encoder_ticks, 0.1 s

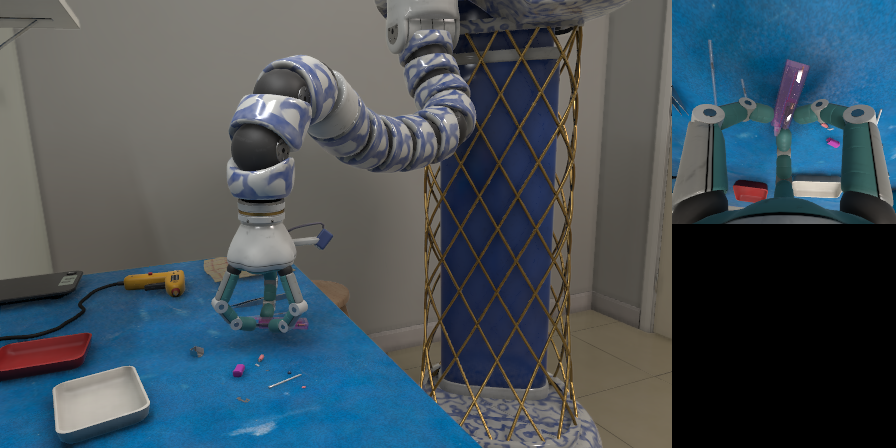R joints -31 17 34 13 35 -39 -23, 808 -364 19, -2 -7 -100, 98 18 -3, 23, tips 0 -21 132, 17 11 132, -16 9 132. Torso joints 458. Camera 1402 -108 290, -95 -24 -20, -23 97 -4
1694,2247,2432,2191,2443,1602,1784,23,0,-21,132,17,11,132,-16,9,132,458

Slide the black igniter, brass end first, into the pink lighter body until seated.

1660,2261,2400,2187,2232,1593,1732,20,0,-19,131,15,8,131,-16,8,131,459
